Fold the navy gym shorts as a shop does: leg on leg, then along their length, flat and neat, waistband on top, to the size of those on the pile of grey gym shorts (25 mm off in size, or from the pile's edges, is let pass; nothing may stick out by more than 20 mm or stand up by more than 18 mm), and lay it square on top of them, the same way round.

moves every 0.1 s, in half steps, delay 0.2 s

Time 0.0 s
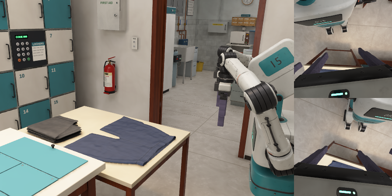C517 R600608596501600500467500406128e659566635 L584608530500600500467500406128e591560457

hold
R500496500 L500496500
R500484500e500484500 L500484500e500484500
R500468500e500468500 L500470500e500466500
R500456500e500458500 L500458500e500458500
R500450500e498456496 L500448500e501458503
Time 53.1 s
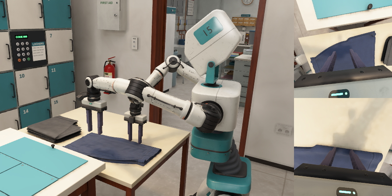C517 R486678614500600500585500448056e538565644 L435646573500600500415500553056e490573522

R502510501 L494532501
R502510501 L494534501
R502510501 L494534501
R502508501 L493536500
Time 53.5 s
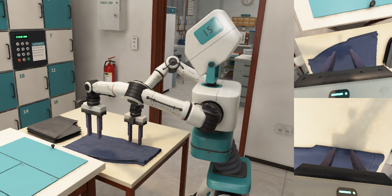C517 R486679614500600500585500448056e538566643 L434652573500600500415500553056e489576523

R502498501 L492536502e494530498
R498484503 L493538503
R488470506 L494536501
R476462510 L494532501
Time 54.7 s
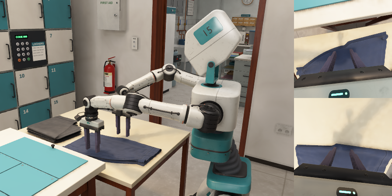C517 R466671623501600500585499448056e534578647 L431671573500600500415501553056e487590525

R491508503 L500502500
hold
R500500500
hold
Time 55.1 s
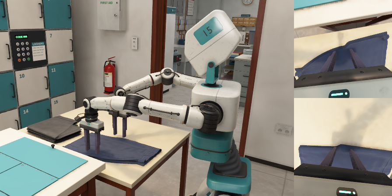C517 R463673625501600500586499448056e532584644 L431673573500600500415500553056e487591526

R500502500 L500502500
R498512499 L502512501
R498522499 L502522501
R498526499 L501528503
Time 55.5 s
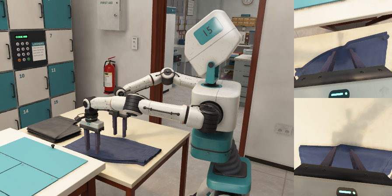C517 R463673625500600500585500448056e532584644 L431673574500600500415500553056e487591526

R500524500 L499526502
R500520500e501516506 L500520500
R500518500e502520508 L500516500
R500512500500502500500e501514506 L500512500
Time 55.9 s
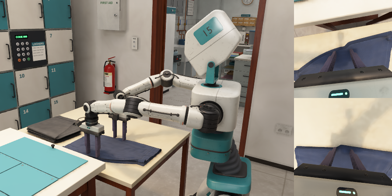C517 R462678624500600500586500448056e531587644 L431678574500600500415501553056e487594527

R500510500e501510503 L500508500
Re502508504
L502506501500500500500
R500510500502500501493 L502506501500500500493
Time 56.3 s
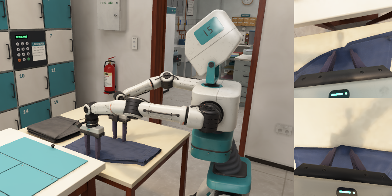C517 R462680624500600500585500447056e531590645 L431680574500600500415500553056e487595527

hold
hold
R500510500500500500504 L500506500501500498504
hold
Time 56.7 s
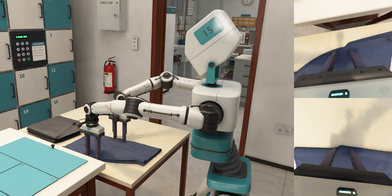C517 R463680624500600500585500448050e531590645 L431680574499600500415500552056e487595527

hold
R499508502499500502494 L500506500498500499494
hold
L500506500500500500493
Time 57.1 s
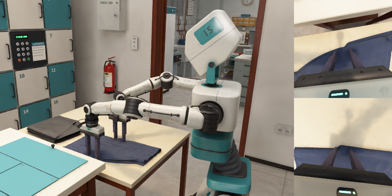C517 R463680624501600500585499447050e531590644 L431680574500600500415500552050e487595526

L500506500500500500504
hold
R499508502502500501493 L500506500500500500494
hold
